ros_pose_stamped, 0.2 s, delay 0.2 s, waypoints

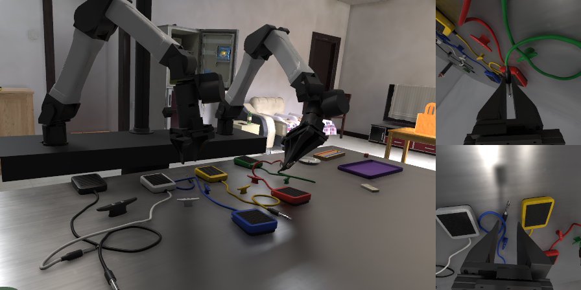R 338 -19 860, 14 13 -98, 9 98 15, 32. L 481 210 860, 33 -67 -67, 43 73 -52, 10. Camera 1053 -434 1088, -80 57 -22, 57 82 7
right_pose: {position: {x: 0.3382, y: -0.0192, z: 0.8601}, orientation: {x: 0.052, y: 0.994, z: 0.070, w: 0.069}}
right_gripper: {position: 0.0323}
left_pose: {position: {x: 0.4809, y: 0.2098, z: 0.8601}, orientation: {x: 0.153, y: 0.900, z: -0.330, w: 0.239}}
left_gripper: {position: 0.0097}

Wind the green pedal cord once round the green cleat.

right_pose: {position: {x: 0.3378, y: -0.0195, z: 0.8611}, orientation: {x: 0.059, y: 0.994, z: 0.069, w: 0.066}}
right_gripper: {position: 0.0322}
left_pose: {position: {x: 0.4855, y: 0.1459, z: 0.8601}, orientation: {x: 0.153, y: 0.900, z: -0.330, w: 0.239}}
left_gripper: {position: 0.0000}
